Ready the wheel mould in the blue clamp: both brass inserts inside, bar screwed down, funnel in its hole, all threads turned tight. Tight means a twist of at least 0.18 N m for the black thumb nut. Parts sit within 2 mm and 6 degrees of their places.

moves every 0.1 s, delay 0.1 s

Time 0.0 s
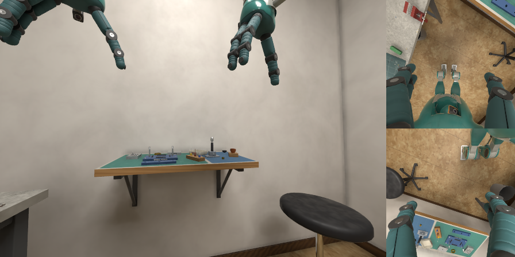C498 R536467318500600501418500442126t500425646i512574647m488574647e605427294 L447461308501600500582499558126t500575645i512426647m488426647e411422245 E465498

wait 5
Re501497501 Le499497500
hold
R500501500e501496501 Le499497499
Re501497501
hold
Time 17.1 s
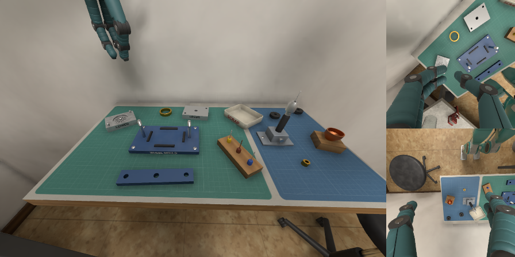C541 R582493278500600501400500500126t500425646i512574647m488574647e622415218 L462514330499600501569502428029t500524646i512478647m488478647e407439281 E500540

L476544499500512500500
L477545499500513500500
L480541499500511500500m500496500
L484534500500508500500i500499500e494515499
L489525500500505500500e498509500
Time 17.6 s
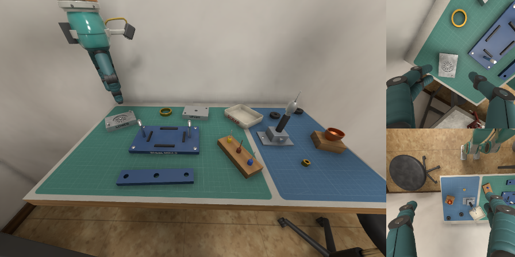C541 R582493278500600501400500500126t500425646i512574647m488574647e622415218 L451535329499600501554501416069t500544646i512457647m488458647e401449281 E500540

L495517500
L498509500
hold
L500500500
hold
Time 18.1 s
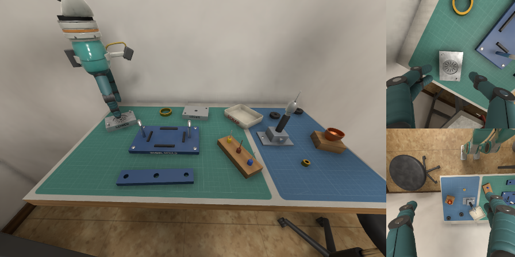C541 R582493278500600501400500500126t500425646i512574647m488574647e622415218 L448544329499600501550501413070t500544646i512457647m488457647e401453281 E500540

hold
L500508501
L499517501501500500500
L499521500
L499520500
L499516500
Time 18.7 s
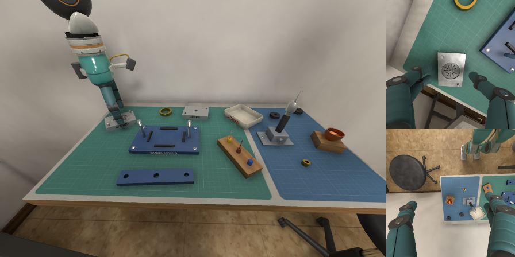C541 R582493278500600501400500500126t500425646i512574647m488574647e622415218 L447552330499600502550502413070t500544646i512457647m488457647e402458282 E500540

L500512500
L501506500
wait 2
Lt500496500i500504500m500504500
Lt500495500i500505500m500505500
hold
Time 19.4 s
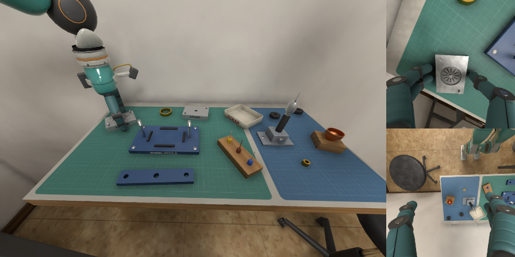C541 R582493278500600501400500500126t500425646i512574647m488574647e622415218 L447555330499600502550502413067t500543646i512458647m488459647e402460282 E500540

Lt500495500i500505500m500505500
Lt500495500i500505500m500505500
Lt500495500i500505500m500505500
Lt500495500i500505500m500505500
Lt500500499i500505500m500505500
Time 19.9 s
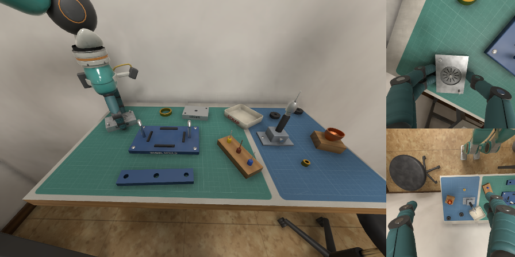C541 R582493278500600501400500500126t500425646i512574647m488574647e622415218 L447555330499600502550502413054t500537646i512466647m488466647e402460282 E500540

Lt500495499i500503499m500503499
Lt500487497i500509498m500509498
Lt500477495i500514497m500514497
Lt500476493i500516496m500517496
Lt500476494i500517496m500518496
Li500518496
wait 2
L500498500
L500496500
L500493500
L500490500
